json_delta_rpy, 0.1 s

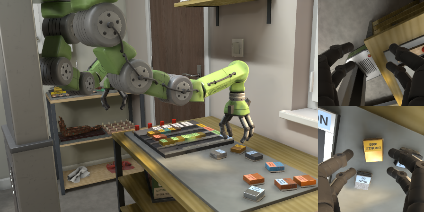R 629 -134 74, -1 0 -100, 28 -96 0, 57, tips 19 -36 146, 18 37 147, -18 37 146, -18 -37 146. L 358 444 132, 0 0 -100, 84 -54 0, 58, tips 18 38 147, 18 -37 147, -18 -37 147, -18 36 147. Base. Camera -228 -1062 498, 47 85 -23, 87 -49 -4

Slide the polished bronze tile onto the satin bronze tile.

{"right": {"position": {"x": 1.0, "y": -0.3, "z": -3.1}, "rotation": {"roll": 0.1, "pitch": 0.2, "yaw": 0.3}}}
